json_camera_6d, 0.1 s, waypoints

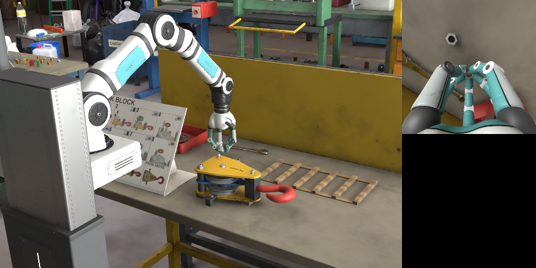R 84 54 2097, 4 94 35, -82 -17 54, 15, tips 0 -15 146, 14 -5 145, 9 12 145, -10 13 146, -15 -5 145. Base. Camera 833, -4 -93 -35
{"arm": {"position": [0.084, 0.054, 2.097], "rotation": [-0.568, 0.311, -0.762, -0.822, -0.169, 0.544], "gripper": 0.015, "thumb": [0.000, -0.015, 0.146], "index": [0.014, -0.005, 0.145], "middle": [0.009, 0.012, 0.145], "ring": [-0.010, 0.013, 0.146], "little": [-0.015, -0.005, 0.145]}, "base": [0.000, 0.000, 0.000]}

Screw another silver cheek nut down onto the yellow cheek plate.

{"arm": {"position": [0.082, 0.031, 2.045], "rotation": [-0.413, 0.336, -0.846, -0.910, -0.110, 0.401], "gripper": 0.000, "thumb": [0.000, -0.004, 0.140], "index": [0.001, 0.000, 0.136], "middle": [0.000, 0.000, 0.136], "ring": [0.001, -0.002, 0.136], "little": [0.000, 0.001, 0.136]}, "base": [0.000, 0.001, 0.000]}
